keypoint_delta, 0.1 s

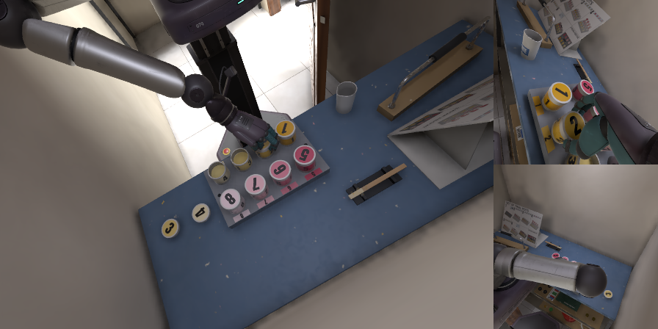R -111 606 352, 1 100 0, 91 -1 -42, 50, tips 15 14 124, 24 79 126, 6 79 125, -10 42 56, -22 41 51. Base. Camera 697, -23 88 41, 97 25 0

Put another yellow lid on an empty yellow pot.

R499500500513500494486500506t501520496i499491499m500491498r500501499l501500500 B500500500
